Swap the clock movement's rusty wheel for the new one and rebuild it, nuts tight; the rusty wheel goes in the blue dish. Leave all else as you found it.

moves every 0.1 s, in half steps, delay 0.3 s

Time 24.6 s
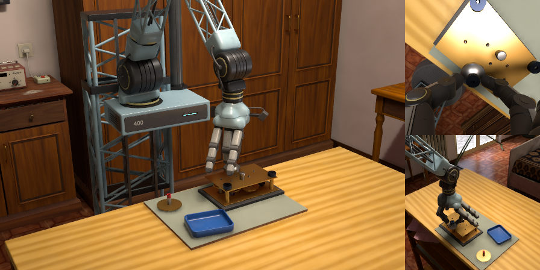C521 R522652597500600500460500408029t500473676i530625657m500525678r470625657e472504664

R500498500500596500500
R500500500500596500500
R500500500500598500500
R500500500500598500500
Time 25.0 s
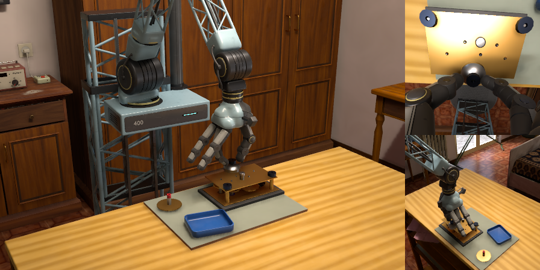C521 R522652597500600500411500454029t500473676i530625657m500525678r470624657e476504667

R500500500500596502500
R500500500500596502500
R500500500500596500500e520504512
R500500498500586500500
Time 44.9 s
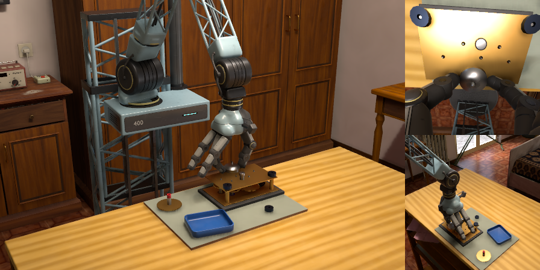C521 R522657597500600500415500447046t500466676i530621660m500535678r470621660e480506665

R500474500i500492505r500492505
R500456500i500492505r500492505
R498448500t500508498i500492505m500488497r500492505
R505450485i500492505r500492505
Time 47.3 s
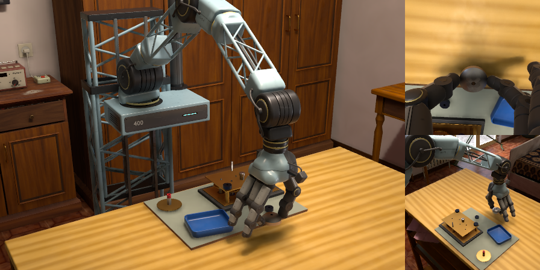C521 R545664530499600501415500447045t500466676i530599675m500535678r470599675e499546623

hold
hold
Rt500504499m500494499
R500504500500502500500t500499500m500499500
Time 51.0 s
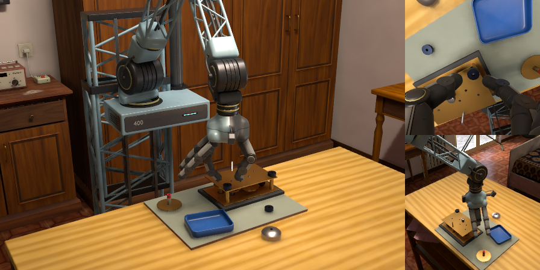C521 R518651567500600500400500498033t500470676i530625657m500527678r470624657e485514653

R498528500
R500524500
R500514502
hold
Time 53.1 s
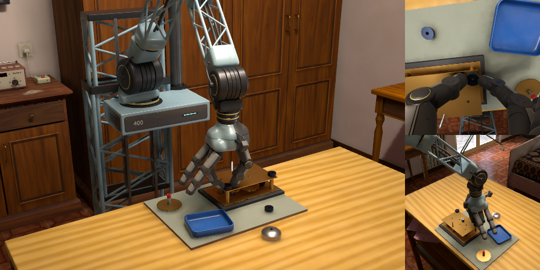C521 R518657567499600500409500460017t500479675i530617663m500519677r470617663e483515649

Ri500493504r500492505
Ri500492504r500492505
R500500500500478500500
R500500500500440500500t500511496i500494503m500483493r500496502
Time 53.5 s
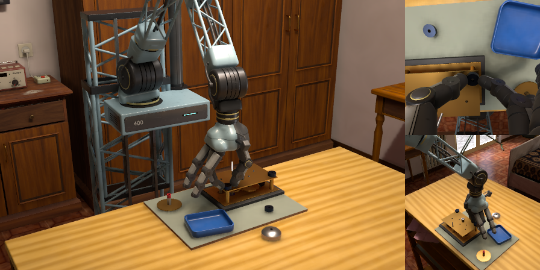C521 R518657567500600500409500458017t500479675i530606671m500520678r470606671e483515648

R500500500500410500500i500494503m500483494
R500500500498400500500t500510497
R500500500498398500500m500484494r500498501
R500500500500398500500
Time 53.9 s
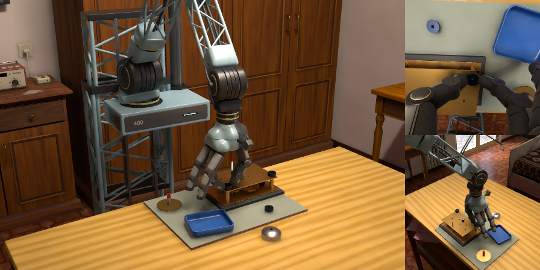C521 R518657567500600500423500436017t500479675i530599674m500520678r470599675e479515647

R502500498500398500500t500510496
R500500500500398498500
R500500500500398498500
R500500500500398500500
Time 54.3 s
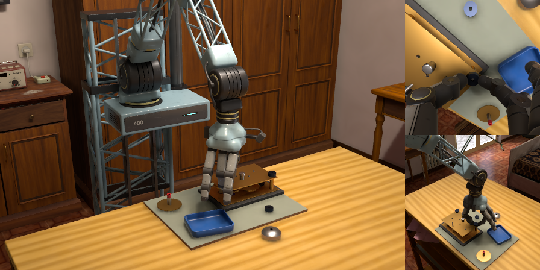C521 R518657567499600500475500403017t500479676i530595676m500520678r470598675e475515644

R502500500500398500500
R502500500500396500500
R500500500500396498500
R500500500500398498500
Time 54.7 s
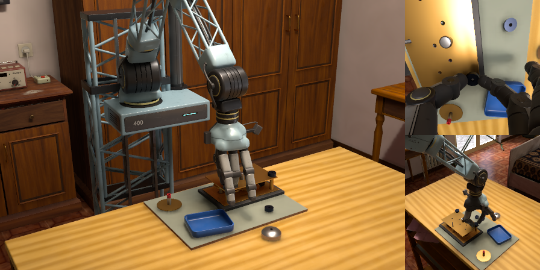C521 R518657567500600500552500415017t500479676i530595676m500520678r470597676e466515640

R500500500500398500500
R502500500500398500500
R502500500498398500500
R500500500498398498500
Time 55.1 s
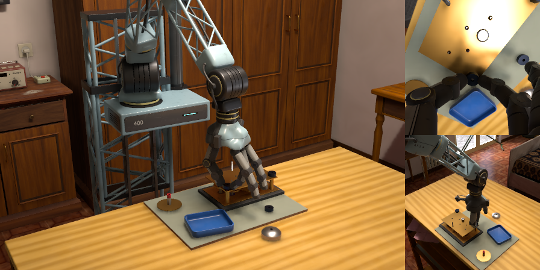C521 R518657567500600500595500470017t500479676i530595676m500519678r470597676e459516635

R500500502500406498500e457514476
R500500500500442500500
R500500500500478500500
hold
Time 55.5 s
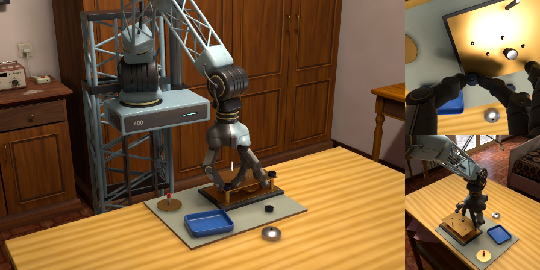C521 R518657567500600500592500540017t500479676i530595676m500519678r470597676e452518631

hold
Rt500507497m500489496
R500500500500504500500t500502499m500497499
R500500500t500499500m500501500
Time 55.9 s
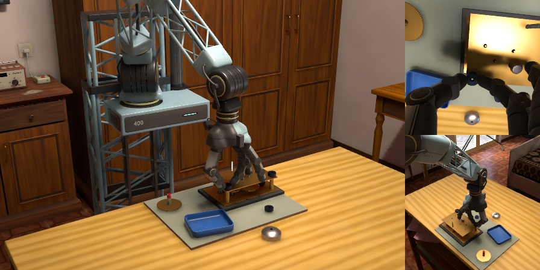C521 R518657567500600500583500555017t500479676i530595676m500519678r470597676e450519630

R500498500500510500500
R500498500500542500500t500499500
R500500500502578500500t500499500m500501500
R500500500502598500500t500497500m500503500
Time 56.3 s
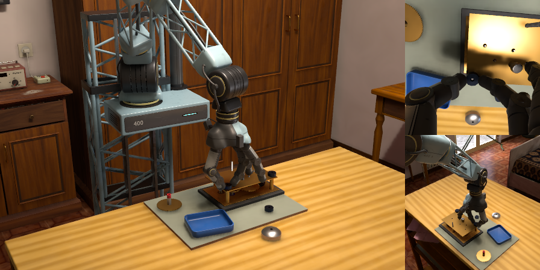C521 R518657567500600500584500554020t500477676i530595676m500521678r470597676e451519631

R500500500500602500500t500497500
R500500502500602500500t500497500
R500498502500602502500i500508496r500508496
R500500500502602502500t500499500i500517491r500516491
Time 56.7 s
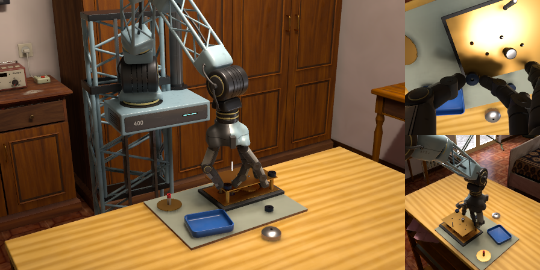C521 R518657566500600500600500504024t500475676i530595676m500523678r470597676e457517634

R500500500502600500500i500517490r500520487
R500500500500600500500i500516489m500501500r500516488e528496515
R498498500500602500500i500513490r500510492
R500498500500602502500i500511491r500509493
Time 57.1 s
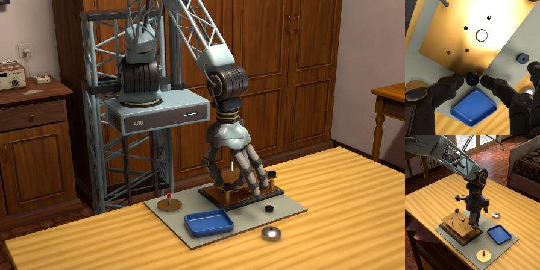C521 R518657567500600500583500444027t500473676i530602673m500524678r470605672e463516638

R500500500500602500500i500507494
R502500500500600500500i500504497r500505495
R500500500500602500500
R500500500502602502500
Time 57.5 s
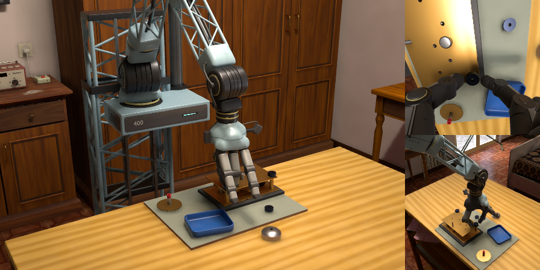C521 R518656567500600500518500402028t500473676i530622659m500525678r470621661e471515642

R500500502502602502500
R500500500500600500500
R500500500498600500500
R500500500500600500500
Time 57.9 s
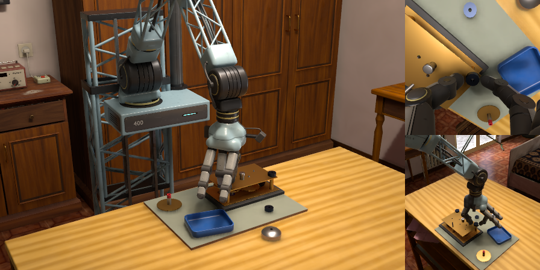C521 R518656567500600501449500414028t500473676i530625657m500525678r470624657e478515646

R500500500500602502500e532504516
R500500500500602502500
R502500502500602500500
R502500500500600500500
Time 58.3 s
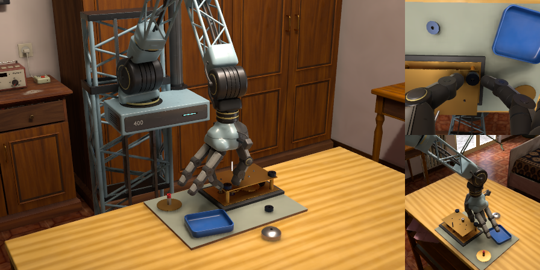C521 R518656567500600500409500459028t500473676i530624657m500525678r470624657e483515649

R500500500500600500500
R498500500500600502500
R500502502500602502500
R500502500500578500500
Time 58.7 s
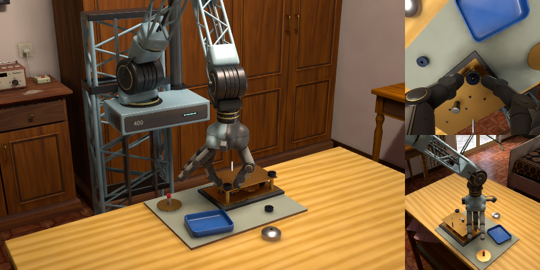C521 R518656567500600500407500536028t500473676i530624657m500525678r470624657e491517653

R500502500500538500500
hold
hold
hold
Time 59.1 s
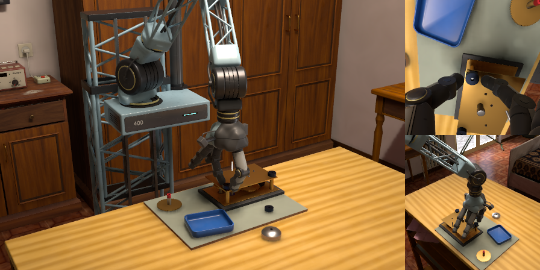C521 R519657567500600500444500583028t500473676i530624657m500525678r470624657e498518656

Rt500502500m500498500
R500500498500498500500t500505500m500495500
R500500500500496500500
R500500500500496500500t500505500m500495500
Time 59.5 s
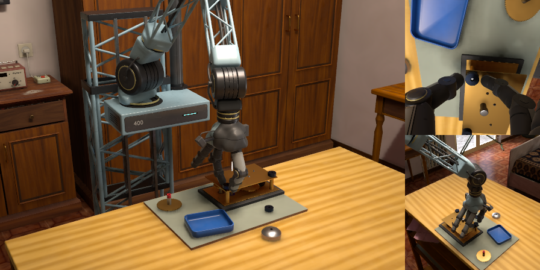C521 R518657567500600500445500583028t500473676i530624657m500525678r470624657e498518656

R500498500500496500500t500505500m500499500
R500500500500490500500t500502499m500497499
R500500500500458500500t500505498i500498502m500491497r500496503
R498500500500422500500t500507497i500493506m500486495r500493506
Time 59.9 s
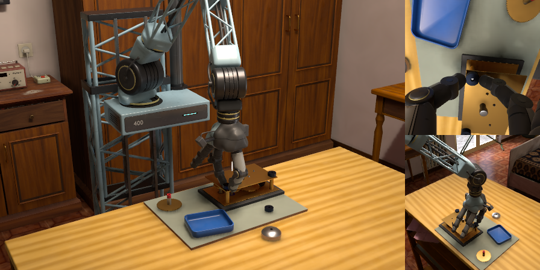C521 R518657567500600500443500582020t500477676i530624657m500521678r470624657e497518656

R500500500500402500500t500508497i500491508m500486495r500492506
R500500500500398500500t500509497i500491507m500486495r500492506
R500498500500398500500i500491507r500492506
R500498500500396498500t500508497i500493505r500492505
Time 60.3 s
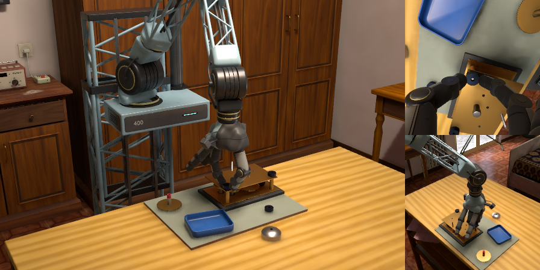C521 R518657567500600500418500557018t500478676i530621661m500520678r470620661e493517654

R500500500500396498500r500492505
R500500500500398498500r500492505
R500498500500398500500i500499501r500493504
R502498500500398500500i500498501r500493504
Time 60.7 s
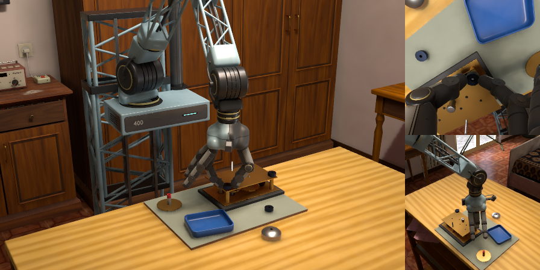C521 R518657567500600500401500489018t500479676i530609670m500520678r470610667e485515650

R502500500500398500500i500499501r500493504
R502500500500398498500
R502500500500396498500r500494503
R500500500500396500500
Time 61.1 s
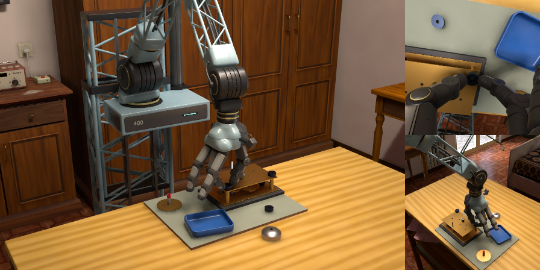C521 R518657567500600500426500433018t500479675i530608670m500520678r470602672e480515647

R502500500500398500500
R502500500500398500500e459502477
R502500500500398498500
R502500500500398498500
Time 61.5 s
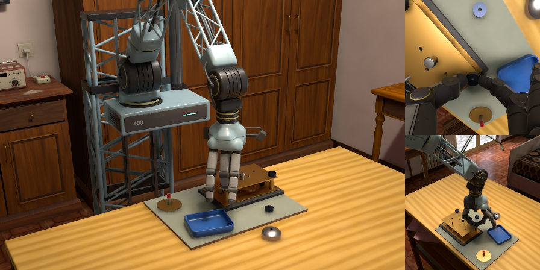C521 R518657567500600500489500401017t500479675i530606672m500520678r470596675e473515644

R502500500500398500500
R502500502500396500500
R502500502500396500500
R502500502500398498500
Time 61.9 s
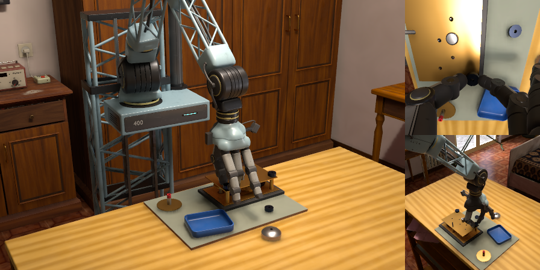C521 R518657567500600500564500423017t500479675i530606672m500519678r470595676e464515638

R500500502500398498500
R500500502500398498500
R500500502500398500500
R500498502500426500500
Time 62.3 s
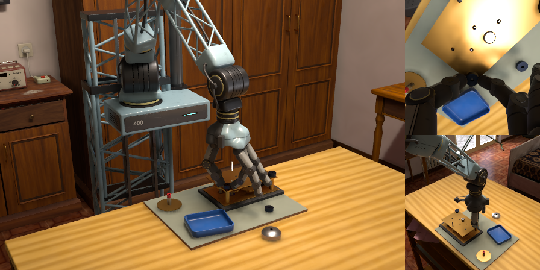C521 R518657567500600500599500484017t500478675i530606672m500519678r470595676e457517634

R500500500500464500500
hold
hold
Rm500489496
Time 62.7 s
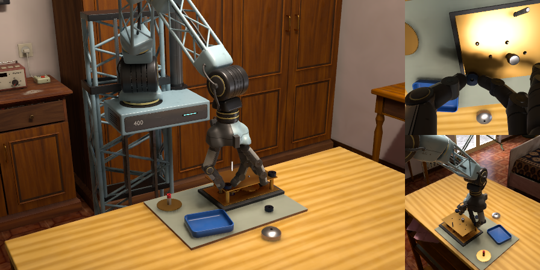C521 R518657567500600500592500540017t500478675i530606672m500519678r470595676e452518631

R500500502500504500500t500503499i500501499m500495498
R500498502t500499500i500501500m500500501
R500498502500510500500m500501500
R500500500500542500500t500499500i500501499
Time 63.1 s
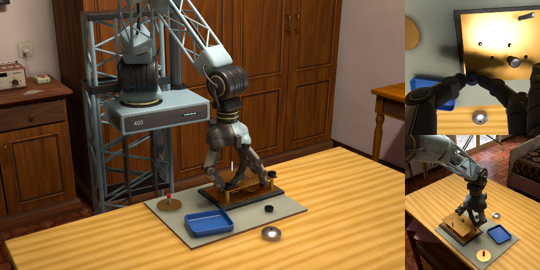C521 R518657567500600500590500543017t500478675i530606672m500519678r470595676e452518631

R500502500500578500500t500499500m500501499
R500500500500598500500t500498500m500501500
R500500500502602500500t500496500m500503500
R500498500502602500500
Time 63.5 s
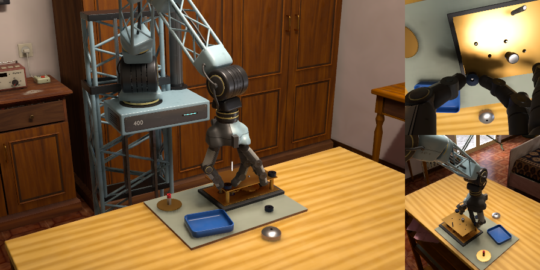C521 R518657567500600500597500525021t500477676i530605672m500521678r470595676e453518632

R500500500502602500500t500498500i500502499r500502499
R500500500500602502500i500510493r500514492
R500500500500602502500i500513490r500520489
R502500500500600500500r500518489e529496517
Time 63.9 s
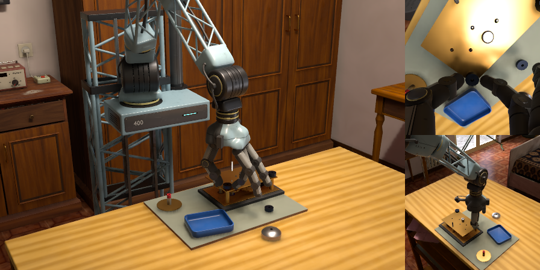C521 R518657567500600500590500456027t500473676i530605672m500524678r470595676e460516636

R500498502500600500500i500510492r500513491
R498498500500602500500i500507494r500511492
R502500500500602500500i500505496r500508494
R502500500500602500500r500505496
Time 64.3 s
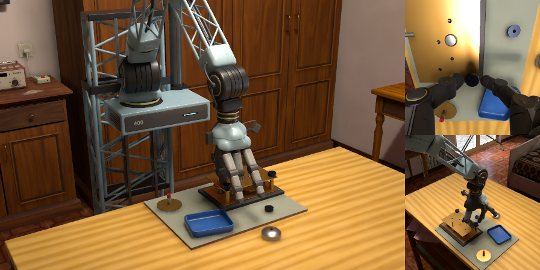C521 R518657567500600500539500408028t500473676i530618663m500524678r470614665e468515640

R500500500502600502500i500502499
R500500500502600502500r500503497
R500500500500602500500
R500500500498602500500
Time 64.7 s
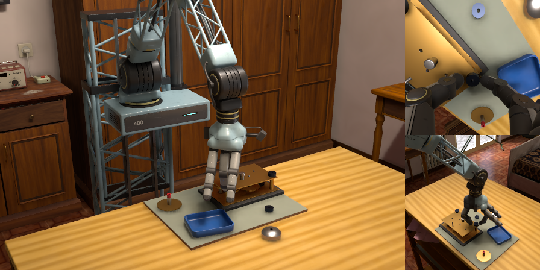C521 R518656567500600500469500405028t500473676i530624657m500524678r470622660e474514644

R500498502500602500500i500502498e528502517
R500500500500600502500r500504496
R498500500500600502500
R500500500500600500500
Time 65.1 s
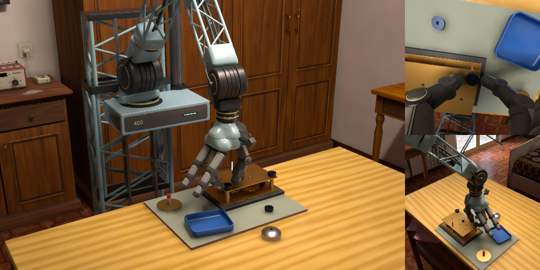C521 R518656567500600500415500448028t500473676i530623659m500524678r470622659e481515648

R502500500500602500500
R500500498500602500500
R500500500500602502500
R500502502500602502500
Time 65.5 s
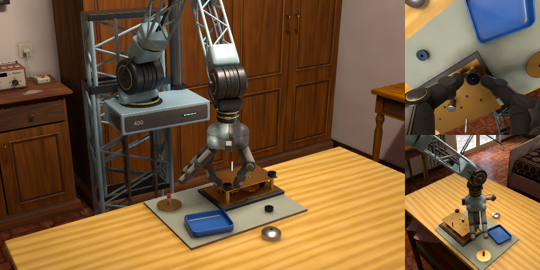C521 R518656567500600500401500515028t500473676i530623659m500524678r470622659e487516651

R500500500500600500500
R500500500500576500500
R498500500500538500500
Re498500498
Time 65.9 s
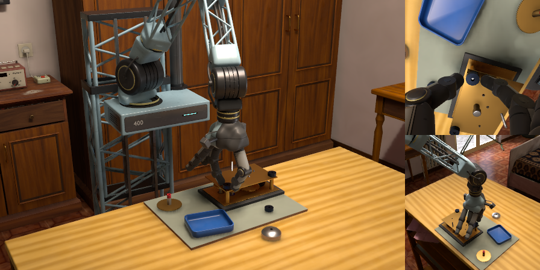C521 R518656567500600500436500577028t500473676i530623659m500524678r470622659e496518655

hold
hold
Rt500502500i500502498m500497500r500503498
R500500500500498500500t500505500m500494500
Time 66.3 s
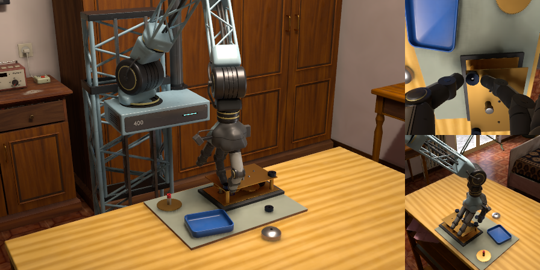C521 R518656567500600500457500590028t500473676i530623659m500524678r470622659e499519657

R498500500500496500500
R500500500500496500500t500505500i500502498m500494500
R500500500500496500500t500505500m500500499
R500500500500490500500t500502499i500502498m500494498r500499501
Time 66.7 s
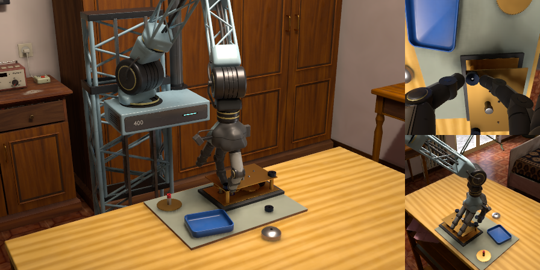C521 R518656567500600500456500590021t500476676i530622659m500521679r470624657e499519657

R500500500500458500500t500505498i500499501m500489496r500494505
R500500500500424500500t500508496i500495504m500484494r500493506
R500500498500402500500t500508497i500492506r500492506
R500500498500398500500t500508497i500491507r500492506
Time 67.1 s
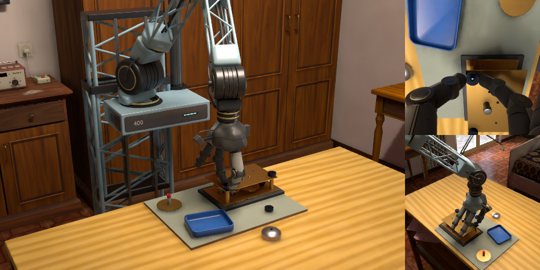C521 R518656567500600500451500587020t500478676i530621660m500520678r470624657e498519657

R500500500500398500500i500492506r500492506
R500500500500398500500i500492505r500492505
R500500500500398498500i500496503r500492505
R500500498500400498500i500497502r500492505
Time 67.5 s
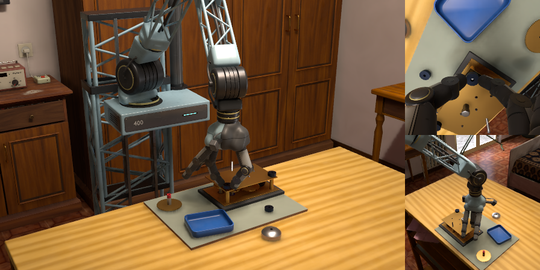C521 R518656567500600500408500538018t500478675i530613666m500519678r470614665e492517653

R502500500500400498500i500496502r500492505
R502500500500398500500i500499501r500492505
R502500500500398500500i500499501r500493504
R502500500500398500500i500497501
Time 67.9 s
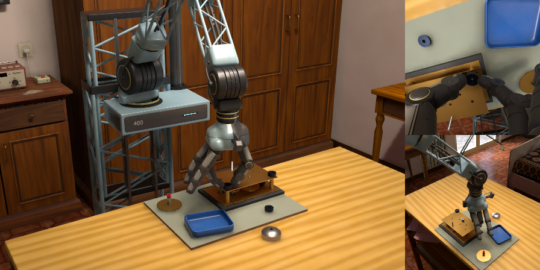C521 R518657567500600500408500461018t500478675i530606671m500519678r470604672e483515649

R502500500500400498500i500500499r500498501
R502500500500398498500
R502500500500398500500
R502500500500398500500
